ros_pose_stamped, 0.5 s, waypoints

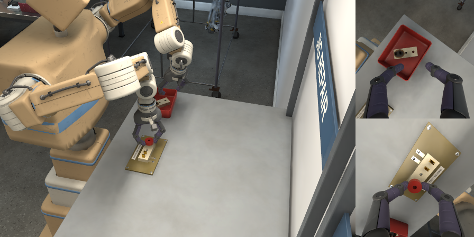R 307 -47 860, 0 -1 -100, -86 -50 1, 23, tips 0 -20 145, 0 19 146. L 330 189 920, -26 34 -91, 80 61 0, 47, tips 0 32 146, 0 -32 147. Base. Camera 597 -891 1699, -17 75 -64, 98 22 0
right_pose: {position: {x: 0.3065, y: -0.0467, z: 0.8600}, orientation: {x: 0.867, y: -0.498, z: 0.000, w: 0.003}}
right_gripper: {position: 0.0229}
right_thumb: {thumb_x: 0.0000, thumb_y: -0.0200, thumb_z: 0.1454}
right_index: {index_x: 0.0000, index_y: 0.0195, index_z: 0.1461}
left_pose: {position: {x: 0.3297, y: 0.1885, z: 0.9204}, orientation: {x: -0.434, y: -0.874, z: -0.097, w: 0.195}}
left_gripper: {position: 0.0475}
left_thumb: {thumb_x: 0.0000, thumb_y: 0.0322, thumb_z: 0.1461}
left_index: {index_x: 0.0000, index_y: -0.0319, index_z: 0.1466}
base: {forward: 0.0000, left: 0.0000, turn_left: 0.000}

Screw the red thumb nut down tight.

right_pose: {position: {x: 0.3064, y: -0.0460, z: 0.8607}, orientation: {x: 0.482, y: -0.876, z: -0.002, w: 0.003}}
right_gripper: {position: 0.0080}
right_thumb: {thumb_x: 0.0000, thumb_y: -0.0024, thumb_z: 0.1383}
right_index: {index_x: 0.0000, index_y: -0.0060, index_z: 0.1351}
left_pose: {position: {x: 0.3296, y: 0.1885, z: 0.9204}, orientation: {x: -0.434, y: -0.874, z: -0.097, w: 0.195}}
left_thumb: {thumb_x: 0.0000, thumb_y: 0.0322, thumb_z: 0.1462}
left_index: {index_x: 0.0000, index_y: -0.0318, index_z: 0.1462}
base: {forward: 0.0000, left: 0.0001, turn_left: 0.000}
